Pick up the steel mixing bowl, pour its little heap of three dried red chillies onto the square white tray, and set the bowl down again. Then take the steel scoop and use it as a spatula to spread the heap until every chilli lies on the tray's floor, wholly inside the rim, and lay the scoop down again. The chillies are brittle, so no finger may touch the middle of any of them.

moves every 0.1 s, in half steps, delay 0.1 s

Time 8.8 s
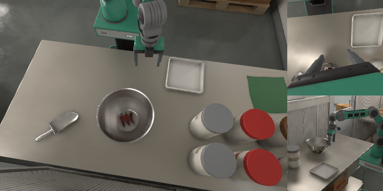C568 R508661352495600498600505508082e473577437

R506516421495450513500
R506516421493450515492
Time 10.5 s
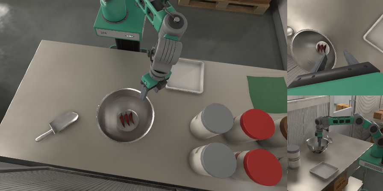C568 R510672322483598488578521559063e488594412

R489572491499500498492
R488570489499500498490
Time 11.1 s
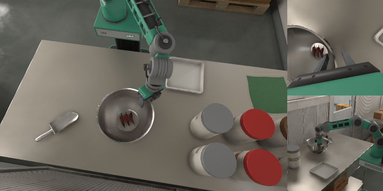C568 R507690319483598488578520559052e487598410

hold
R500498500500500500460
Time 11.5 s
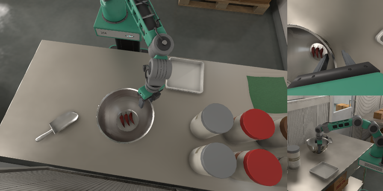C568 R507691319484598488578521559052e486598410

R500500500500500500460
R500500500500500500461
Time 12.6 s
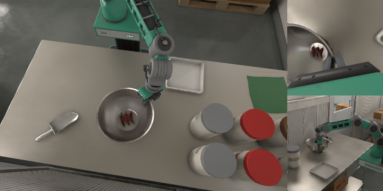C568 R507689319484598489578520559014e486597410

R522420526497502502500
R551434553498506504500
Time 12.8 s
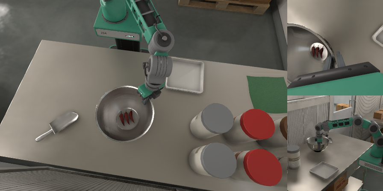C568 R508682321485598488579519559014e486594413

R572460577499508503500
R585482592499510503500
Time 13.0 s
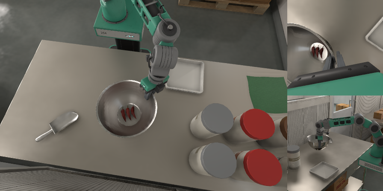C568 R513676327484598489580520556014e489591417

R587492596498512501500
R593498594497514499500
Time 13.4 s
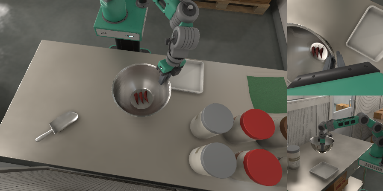C568 R531674345483598489585520548014e494588426

R619484557490514482500
R626480542488514475500
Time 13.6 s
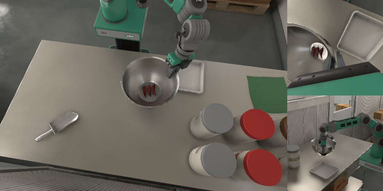C568 R543674352487599489589517543014e496588430

R632472533484514470500
R632466523482512464500
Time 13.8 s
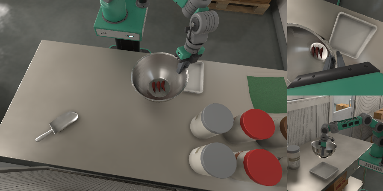C568 R555671356496599485592510537014e496587432

R634460515481512458500
R634454508480512453500
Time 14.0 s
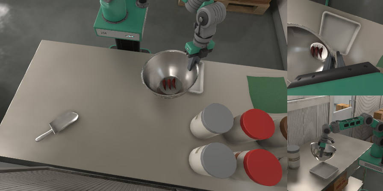C568 R569668358508597479595499533014e496586435

R632450505480512453500
R628448502480510453500
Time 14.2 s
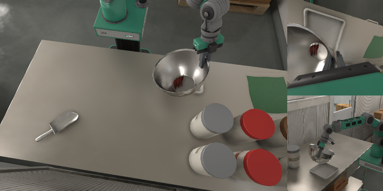C568 R582664359523593473595485529014e496586436

R625444502479508451500
R616450500479508451500
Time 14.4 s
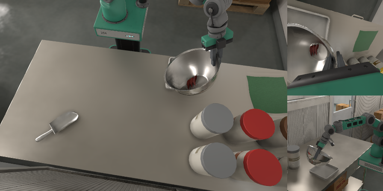C568 R595659359538586466592470527014e496586438

R609452500480506456500
R593460502482504464500
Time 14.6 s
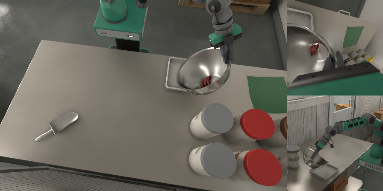C568 R607654359551576459586457527014e497587439

R575468504485502471500
R544482504490500485500
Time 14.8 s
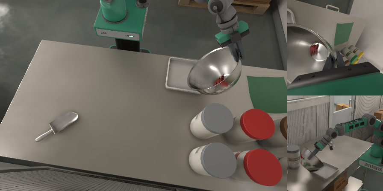C568 R614651359557569456582450528014e498588439

R517490503
R502494499497500499500
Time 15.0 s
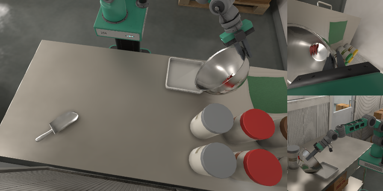C568 R620650359562563453578446530014e500589440

R499496498
hold
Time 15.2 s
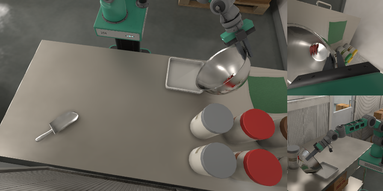C568 R620649359562563453578445530014e500589440

hold
R487490506493500493500
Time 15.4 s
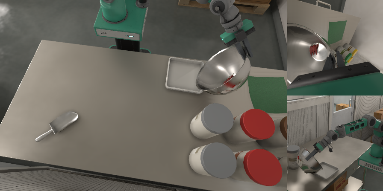C568 R620649359562563453578445530014e500589440

R475484512487500485500
R460482520485500479500
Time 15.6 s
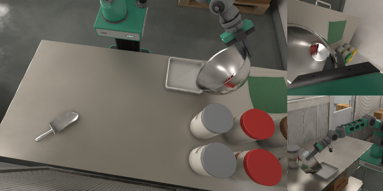C568 R619649360565559451576443532014e496587442

R457482522487500477500
R457486522487500477500
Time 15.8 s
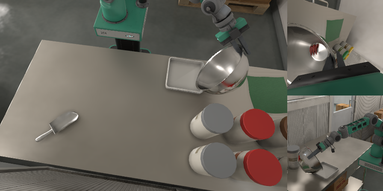C568 R614647362570550449570438535014e491584445

R455486523486502476500
R454486524486502476500
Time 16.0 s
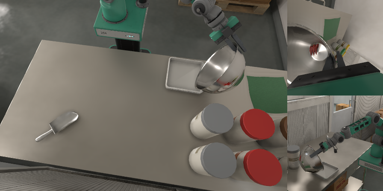C568 R610645364574542447565434538014e486582448

R452486526486500476500
R452482526486500473500
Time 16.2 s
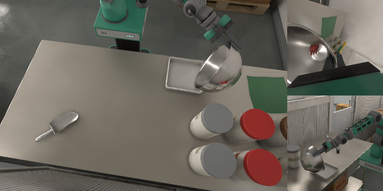C568 R605644367577532445559430541014e481582450

R451482524486500473500
R449484525485500474500
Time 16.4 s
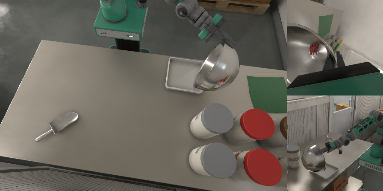C568 R600642369580522444551426544014e478581452

R449484525485500474500
R449490528485500474500
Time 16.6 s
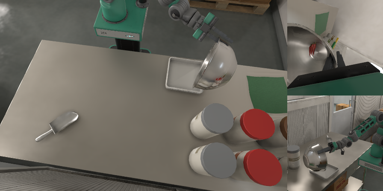C568 R595641372581511443544424548014e475582454

R450492527485500474500
R449496525485500474500
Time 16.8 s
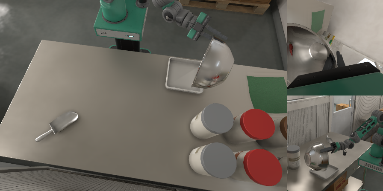C568 R590640375582501443537423552014e473582455

R449496525486500473500
R455500523487500477500
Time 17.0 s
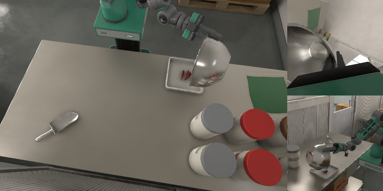C568 R585640377582491443530423556014e472584455

R465500519489500481500
R480500509
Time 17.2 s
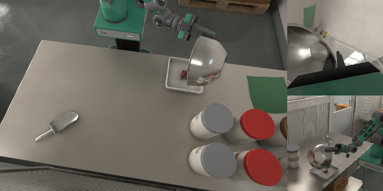C568 R580640380581482444524423559014e472585455

R492500503497500495500
hold
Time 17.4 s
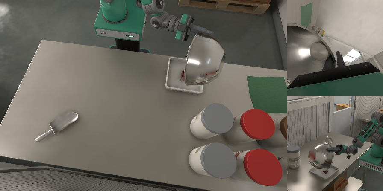C568 R578640381580479444522422559014e473585455

hold
Re491520511
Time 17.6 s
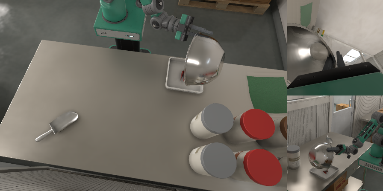C568 R578640381580479444522422559014e473585455

R501496502
hold
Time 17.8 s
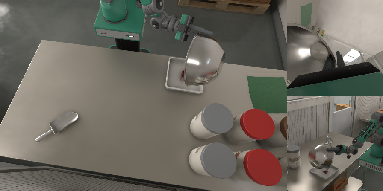C568 R578640381580479444521423560014e472587455

hold
R521496488502502511500e496500505
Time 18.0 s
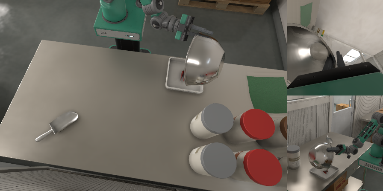C568 R579640381580479444522423559014e472586456

R545496477510502522500e496492505
R568494465515500533500e501486502
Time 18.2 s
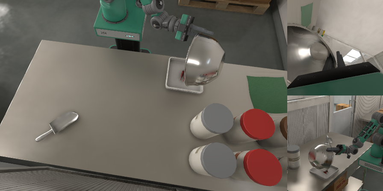C568 R581640379580484443526422557014e471586456

R579502460518500541500
R588510455520500547500
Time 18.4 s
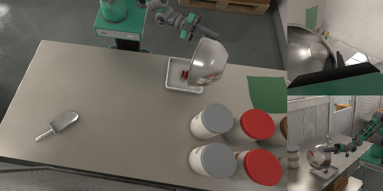C568 R589640375582499442535422552014e472584456

R590518455523498547500
R588522455523498547500
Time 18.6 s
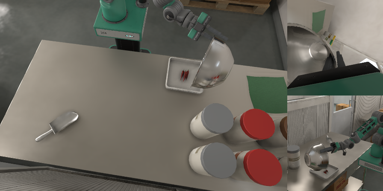C568 R598642371580518443549425545014e477583453

R583524455521500549500
R579522460520500547500
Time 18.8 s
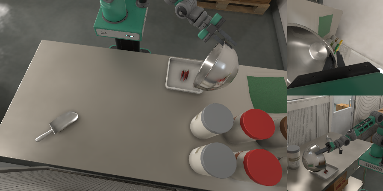C568 R607645366576536446561430538014e485584448

R567524464520498547500
R508532473520498547500
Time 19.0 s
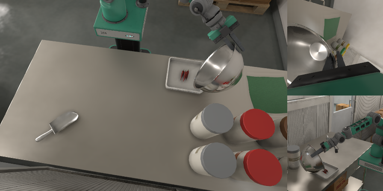C568 R615647362568553449572439532014e495587443

R443538483520498547500
R397540495520496547500
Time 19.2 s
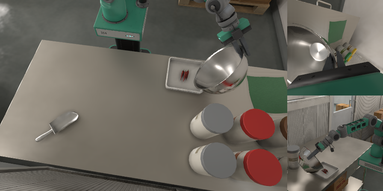C568 R614652359557568454582450528014e497588440

R385542499518494548500
R379550500518492551500
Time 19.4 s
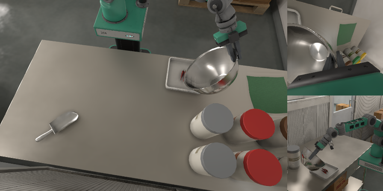C568 R603655359546580460589462526014e496587439

R376548500518490551500
R371546499518488551500
